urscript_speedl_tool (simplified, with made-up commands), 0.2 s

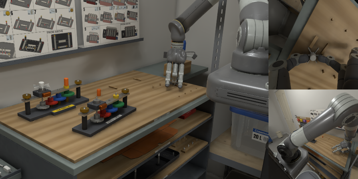R 224 470 1549, -1 100 -6, -16 -6 -99, 26, tips 0 -26 157, 30 122 159, 0 24 160, -30 125 157. Base. Camera 1375, 1 32 95, 100 -4 0

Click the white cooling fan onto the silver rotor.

speedl(in_tool([0.000, 0.000, 0.000, 0.00, 0.00, 0.00]), a=5)
rq_move(226)
set_thumb([0.000, 0.005, 0.001])
set_index([0.000, 0.000, 0.000])
set_middle([0.000, -0.011, 0.000])
set_ring([0.000, 0.000, 0.000])
set_base([0.000, 0.000, 0.00])
